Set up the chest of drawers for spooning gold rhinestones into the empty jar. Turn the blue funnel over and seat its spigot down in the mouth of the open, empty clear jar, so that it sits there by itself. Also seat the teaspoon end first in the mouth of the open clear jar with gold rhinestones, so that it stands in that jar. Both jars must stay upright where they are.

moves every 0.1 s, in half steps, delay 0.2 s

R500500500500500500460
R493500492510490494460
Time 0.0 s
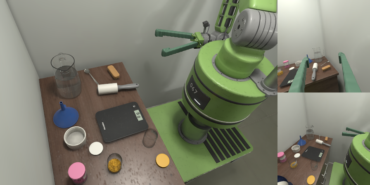C551 R542652455401507486486501599140e629555498

R481500480523474485460
R470502470531462477500
R468502466537456474460
R466502465543454476460
R465502463545454477460
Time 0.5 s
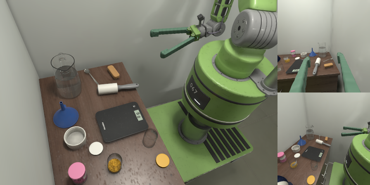C551 R537653450410527465460483590120e611534489

R463504462546454478460
R462504459548454479460
R459504457552452481460
R453504455553452484464
R451506454553452488500
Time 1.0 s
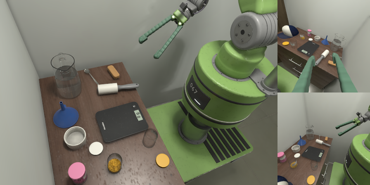C551 R526654439440564451421463549075e586507458

R450506451553454492500
R449506450552456494500
R445506449551458496500
R439508448551458501500
R436510444551460505500
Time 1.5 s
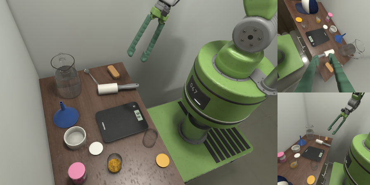C551 R512656425466589470408462489048e576496426

R432510440551462509500
R426510437551462514500
R424512436551462514500
R420512432551464518500
R414510426549466522500
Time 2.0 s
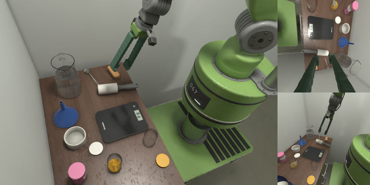C551 R493660409464593505425474440048e566497403

R410512425547468527500
R413520428545472531500
R414522426541474534500
R415524427538474536500
R418528431532476538500
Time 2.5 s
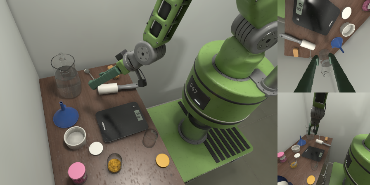C551 R471664391441576528448491415048e552508381

R423530435527480540500
R430528439522482542500
R440526446516484539500
R460520467509490527500
R481514489504494515500
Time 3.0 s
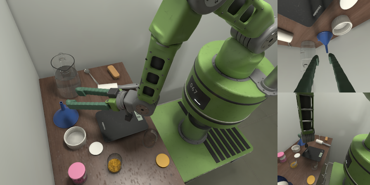C551 R448670370412537530467500405048e533544352

R496508500
hold
hold
hold
hold
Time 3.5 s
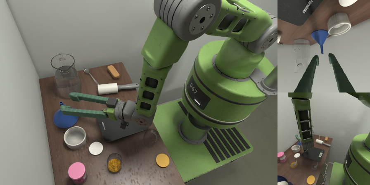C551 R446672368409531529470500405048e531551351

hold
R499500502
hold
R497502501
hold
hold
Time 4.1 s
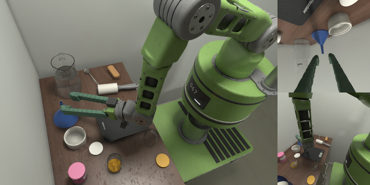C551 R446672369409531529470500405048e531551351

hold
R481520511
R463542520
R460548518
R469540514
R480532508
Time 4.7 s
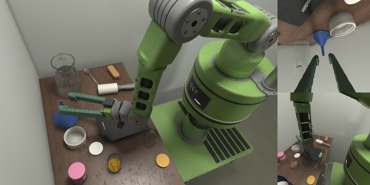C551 R440678372409531529469500405048e526558354

R486528506
R487522505
R489516504
hold
hold
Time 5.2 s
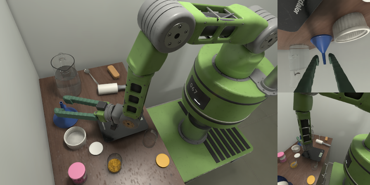C551 R435686374409531529470500405048e523565356

R501500498500500500465
hold
hold
hold
hold
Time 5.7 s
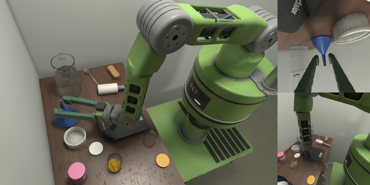C551 R435687374409531529470500405046e523566356

hold
hold
hold
hold
hold
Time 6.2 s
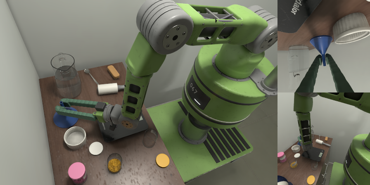C551 R435687374409531529470500405017e523566356

R500500500500500500495
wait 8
R501498498
hold
hold
hold
R502462501497500496500
R505426504492504494500
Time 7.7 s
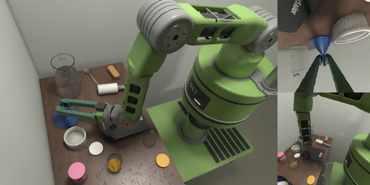C551 R435686373409531529470500405016e523565356

R514434512477514484500
R522464518461522474500
R527486518452526470500
R531496519449530468500
R531502518444532468500
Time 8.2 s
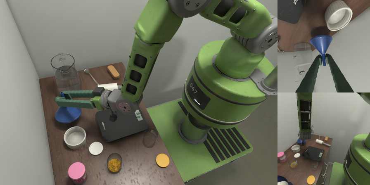C551 R438674376418549530458485410016e529543361

R530506517442532469500
R530512517441534471500
R530516517440534473500
R529522514440534473500
R528526516440536473500
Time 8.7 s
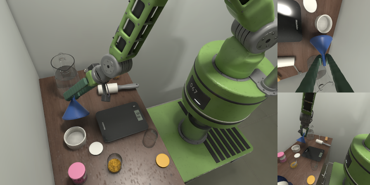C551 R448676381446584512424459449016e537522382

R528532516440536473500
R529536514441536471500
R525538512441536471500
R527540513441534471500
R525542512442534474500
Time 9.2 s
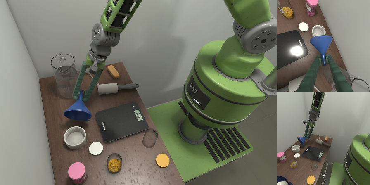C551 R456685385469592476405468503016e531526403

R523546511443534474500
R518552509453528482500
R513556506466518488500
R507548504483510494500
R502538501495504497500
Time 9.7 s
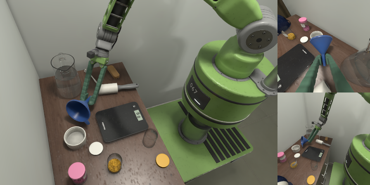C551 R461698388476578443407498537016e522547424

R501528498
R501522498500500500515
R502512501
hold
hold
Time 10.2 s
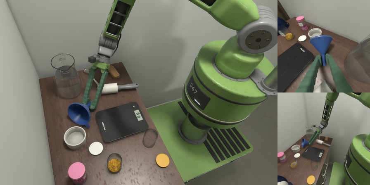C551 R461706388476577441408501538016e520554426

hold
hold
hold
hold
hold
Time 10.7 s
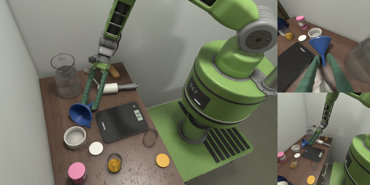C551 R462705388476577441408500538032e520554426

hold
R501462503
R502422505503498499540
R502398496509496495540
R498396481514492489540
R493404470520490487540
R490416466525492486540
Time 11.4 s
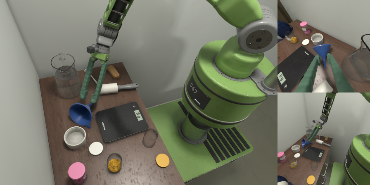C551 R461685387480581445407501536032e527536421

R488434465527494486540
R488454465529496487540
R490474466531500491540
R490494466529502494540
R489536468524502496540
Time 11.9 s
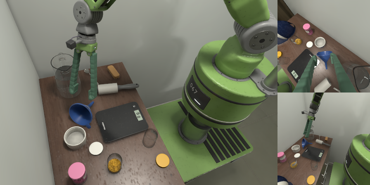C551 R459670379491593465405503532069e533524406

R488572474517502497540
R491562482507500499540
R497530492501500503540
R503510499
hold
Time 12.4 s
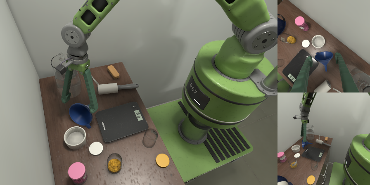C551 R456681372493598481406500533119e529530393

hold
hold
hold
hold
R498530499
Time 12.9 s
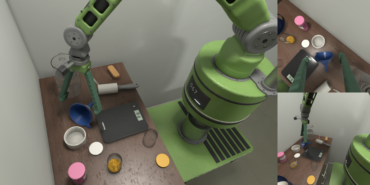C551 R456681372493598481406499533140e529530393

R497556496
R495560493
R496550494500500500500
R498536495
R498528495
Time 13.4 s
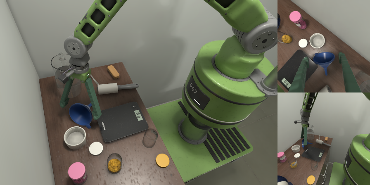C551 R456693370493598481406500533140e523538392

R497522496
R499518497
hold
hold
R500500500
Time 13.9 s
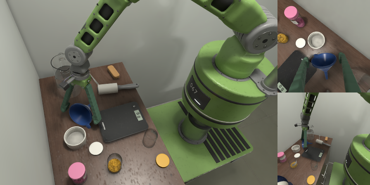C551 R455699370493598481406500534140e521543391

R500500500500500500470
hold
hold
hold
hold
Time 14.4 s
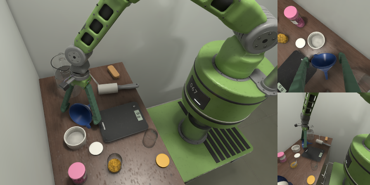C551 R455699370493598481406500534140e521543391

hold
hold
hold
hold
hold
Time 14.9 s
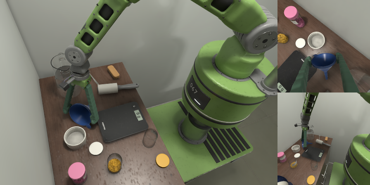C551 R455699370493598481406500534116e521543391

hold
hold
R505458498498498499500
R519416494495494497500
R552404485487482494500
R581416475478472489500
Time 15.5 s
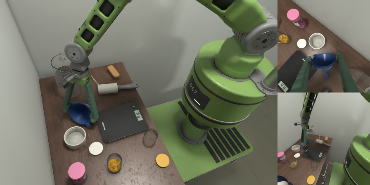C551 R457690369494597479405501532114e525536392

R595426469468468489500
R604428466461466490500
R607432463455468496500
R610436462450470498500
R612440463445476500500
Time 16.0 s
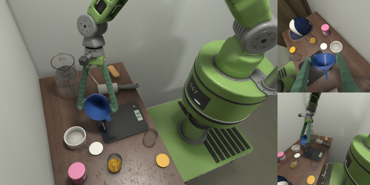C551 R483669361508587452400510502114e536520400

R612444463441484502500
R612448462439494506500
R612452462438504508500
R606460465442516505500
R598470468445524502500
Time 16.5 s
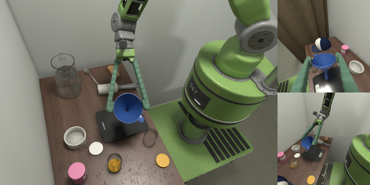C551 R514654350509552415401500489114e538520415

R583490472456526499500
R566510479468526498500
R540518486482516496500
R516518495495506497500
hold
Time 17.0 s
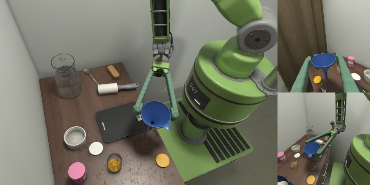C551 R533652344486518403401500514114e526542431

R500504500
hold
hold
R502536501
R503570504
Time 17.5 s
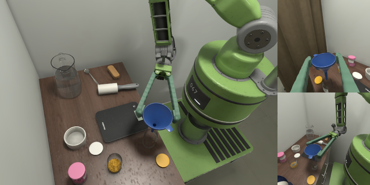C551 R534653344487519403401500513114e526543431

R501576503
R500566500503500499500
R501550498
R500538500
R499528502
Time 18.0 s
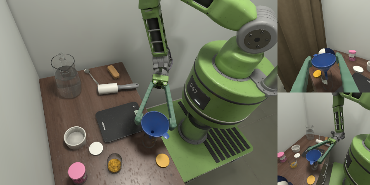C551 R534671344487518403401500513114e519563434

R500520500502500501526
R500510500
R500504500
hold
hold
